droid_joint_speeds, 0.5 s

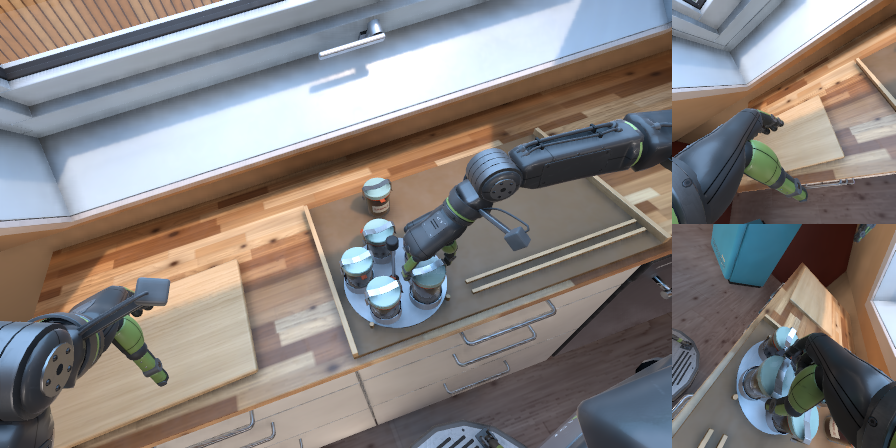R joints 106 53 -101 119 105 -50 -13, 402 -102 126, 4 -1 -100, 25 97 0, 48, tips 15 4 124, 16 88 126, 7 45 62, -10 43 56, -22 42 51. L joints 106 66 -66 104 83 -97 35, 464 337 306, 0 0 -100, -100 0 0, 96, tips 15 12 123, 21 -106 124, 4 -106 125, -13 -107 122, -28 -104 102. Torso joints 434. Base. Camera 149 156 720, 60 -23 -77, -53 -84 -16

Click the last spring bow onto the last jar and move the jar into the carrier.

[-0.07, 0.00, -0.03, 0.01, -0.09, 0.06, 0.01, 0.65, 0.000, 0.000, 0.000, 0.000, 0.000, 0.000, 0.000, 0.000, 0.000, 0.000, 0.000, 0.000, 0.000, 0.000, 0.000, 0.00, 0.00, 0.00, 0.00, 0.00, 0.00, 0.00, 0.00, 0.000, 0.000, 0.000, 0.000, 0.000, 0.000, 0.000, 0.000, 0.000, 0.000, 0.000, 0.000, 0.000, 0.000, 0.000, 0.000, 0.000, 0.000, 0.000]
